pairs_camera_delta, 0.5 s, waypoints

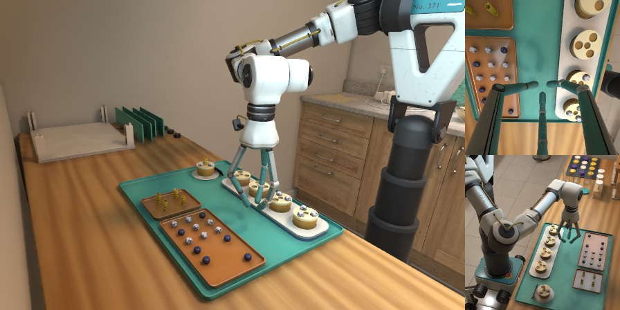R 53 112 714, -3 93 36, 99 -1 12, 20, tips 0 -16 199, 14 8 200, -14 8 200. Base. Camera 414, 4 -94 -35

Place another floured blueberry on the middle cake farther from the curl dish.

position x=-83 y=+36 z=-38 rotation rx=+0.3 ry=-13.7 rz=-4.7 grip=-1 thumb thumb_x=+0 thumb_y=+0 thumb_z=+0 index index_x=-1 index_y=-1 index_z=+0 middle middle_x=+1 middle_y=-1 middle_z=+0 | base forward=+0 left=+0 turn_left=+0.0
